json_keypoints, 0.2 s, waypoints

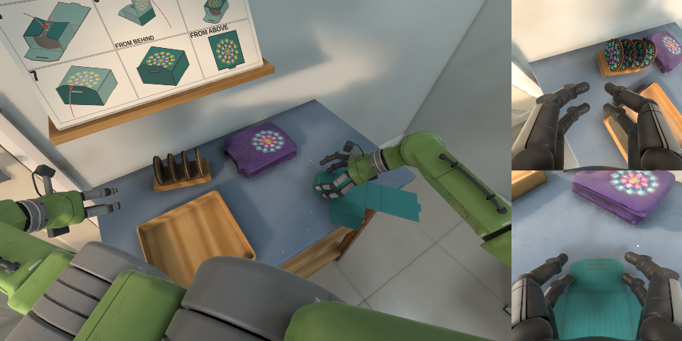R 509 -53 827, 43 56 -71, 79 -61 0, 83, tips 18 -50 147, 18 49 147, -18 47 147, -18 -47 147. L 572 527 917, 56 -43 -71, -35 -90 26, 21, tips 18 18 147, 18 -18 146, -18 -18 146, -18 18 147. Base. Camera 159 273 1399, 60 -19 -77, -32 -95 -2
{"right": {"points": [456.6, -120.0, 912.0, 468.1, -21.7, 827.0, 549.0, -84.8, 826.9], "thumb": [18.4, -49.6, 146.5], "index": [18.4, 49.1, 146.8], "middle": [-18.4, 47.0, 146.8], "ring": [-18.4, -47.0, 147.2]}, "left": {"points": [505.3, 578.7, 1002.0, 565.0, 509.1, 921.9, 579.3, 545.6, 911.2], "thumb": [18.4, 18.3, 146.5], "index": [18.4, -18.3, 146.4], "middle": [-18.4, -18.3, 146.4], "ring": [-18.4, 18.3, 146.7]}, "base": [0.0, 0.0, 0.000]}

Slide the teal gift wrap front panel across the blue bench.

{"right": {"points": [455.4, -119.3, 909.2, 460.7, -16.2, 824.1, 554.2, -88.9, 824.2], "thumb": [18.4, -57.3, 146.4], "index": [18.4, 57.3, 146.6], "middle": [-18.4, 54.9, 147.9], "ring": [-18.4, -58.4, 147.3]}, "left": {"points": [505.2, 578.5, 1002.1, 564.8, 508.8, 922.1, 579.2, 545.4, 911.3], "index": [18.4, -18.2, 147.1], "middle": [-18.4, -18.2, 147.1], "ring": [-18.4, 17.8, 146.7]}, "base": [-0.1, 0.6, -0.001]}
